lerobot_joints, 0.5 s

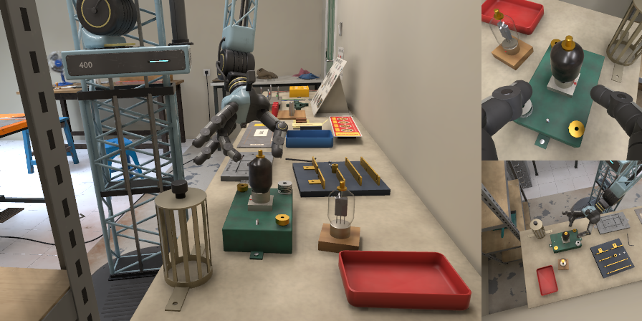R joints -74 51 -19 133 47 -43 104, 525 371 151, 80 5 -60, 8 -100 2, 67, tips 0 -46 176, 30 124 157, 0 44 178, -30 123 159. Torso joints 661. Base. Camera 1281 264 380, -95 9 -31, 11 99 -5
{"j1.pos": -73.6, "j2.pos": 50.9, "j3.pos": -19.1, "j4.pos": 133.2, "j5.pos": 47.3, "j6.pos": -43.0, "j7.pos": 103.6, "grip.pos": 44, "thumb_x.pos": 0.0, "thumb_y.pos": -46.4, "thumb_z.pos": 175.7, "index_x.pos": 30.3, "index_y.pos": 124.4, "index_z.pos": 157.1, "middle_x.pos": 0.0, "middle_y.pos": 44.1, "middle_z.pos": 178.0, "ring_x.pos": -30.3, "ring_y.pos": 123.1, "ring_z.pos": 158.5, "t1.pos": 660.7, "forward.pos": 0.0, "left.pos": 0.0, "turn_left.pos": 0.0}

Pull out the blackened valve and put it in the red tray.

{"j1.pos": -68.7, "j2.pos": 51.3, "j3.pos": -19.5, "j4.pos": 138.2, "j5.pos": 29.8, "j6.pos": -54.5, "j7.pos": 109.5, "grip.pos": 44, "thumb_x.pos": 0.0, "thumb_y.pos": -47.1, "thumb_z.pos": 175.7, "index_x.pos": 30.3, "index_y.pos": 123.6, "index_z.pos": 157.3, "middle_x.pos": 0.0, "middle_y.pos": 44.4, "middle_z.pos": 178.0, "ring_x.pos": -30.3, "ring_y.pos": 124.8, "ring_z.pos": 157.4, "t1.pos": 661.2, "forward.pos": 0.0, "left.pos": 0.0, "turn_left.pos": 0.0}
